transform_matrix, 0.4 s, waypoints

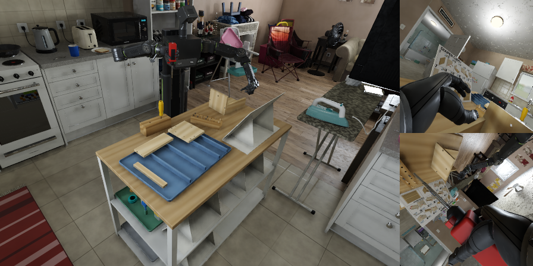R 488 -288 1217, 100 5 -4, -5 99 -10, 32, tips 13 -3 105, 21 44 100, 4 38 100, -12 40 99, -24 48 90. L 597 236 951, -3 -99 -14, -95 7 -31, 36, tips 13 -15 104, 20 -64 106, 5 -64 105, -9 -34 56, -18 -33 50. Base. Camera 1744 -946 1646, -67 47 -57, 53 84 7
right matrix: -0.040 -0.050 0.998 0.488 -0.105 0.993 0.045 -0.288 -0.994 -0.103 -0.045 1.217; gripper: 0.032; thumb: 0.013 -0.003 0.105; index: 0.021 0.044 0.100; middle: 0.004 0.038 0.100; ring: -0.012 0.040 0.099; little: -0.024 0.048 0.090
left matrix: -0.320 -0.947 -0.031 0.597 -0.123 0.074 -0.990 0.236 0.940 -0.313 -0.140 0.951; gripper: 0.036; thumb: 0.013 -0.015 0.104; index: 0.020 -0.064 0.106; middle: 0.005 -0.064 0.105; ring: -0.009 -0.034 0.056; little: -0.018 -0.033 0.050
base: 0.000 0.000 0.000

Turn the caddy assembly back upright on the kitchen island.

right matrix: -0.042 -0.050 0.998 0.488 -0.105 0.993 0.046 -0.288 -0.994 -0.103 -0.047 1.217; gripper: 0.017; thumb: 0.010 0.023 0.108; index: 0.016 0.032 0.093; middle: 0.005 0.031 0.095; ring: -0.009 0.032 0.093; little: -0.020 0.042 0.087
left matrix: -0.029 -0.989 0.147 0.594 0.091 -0.149 -0.985 0.289 0.995 -0.016 0.094 0.862; ring: -0.009 -0.034 0.055
